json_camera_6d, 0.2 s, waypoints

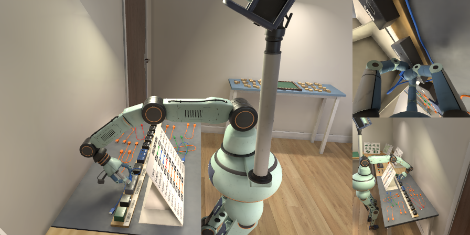R -223 308 1256, 67 69 27, -34 -3 94, 10, tips 0 -15 132, -5 -4 119, -13 11 132. Base. Camera 843, 4 -91 -41
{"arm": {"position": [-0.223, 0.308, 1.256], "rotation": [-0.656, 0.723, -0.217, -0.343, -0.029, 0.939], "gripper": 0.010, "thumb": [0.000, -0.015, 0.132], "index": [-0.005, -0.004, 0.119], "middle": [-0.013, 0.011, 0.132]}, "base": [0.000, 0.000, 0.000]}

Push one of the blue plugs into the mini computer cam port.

{"arm": {"position": [-0.223, 0.312, 1.257], "rotation": [-0.656, 0.723, -0.217, -0.343, -0.029, 0.939], "gripper": 0.000, "thumb": [0.000, 0.000, 0.121], "index": [-0.003, -0.002, 0.122], "middle": [0.004, -0.008, 0.113]}, "base": [0.000, 0.000, 0.000]}
